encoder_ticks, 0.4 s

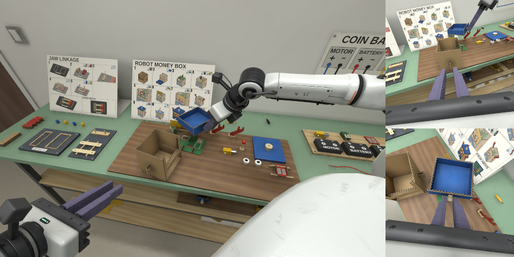R joints 86 87 -92 117 -110 58 34, 486 -413 146, 50 1 -86, 3 -100 0, 17. L joints 53 44 -75 124 -139 34 24, 447 -41 160, 43 -78 -46, -88 -48 0, 20. Torso joints 380. Base. Head -39 40. Camera 136 -53 558, 60 -48 -64, -63 -78 0
3021,3034,1001,3376,800,2711,2433,17,2650,2553,1199,3455,465,2439,2321,20,380,0,0,2048,1608,2504

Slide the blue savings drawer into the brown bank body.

2982,3205,947,3494,871,2596,2173,0,2652,2553,1200,3457,467,2443,2322,20,378,0,0,2048,1608,2504
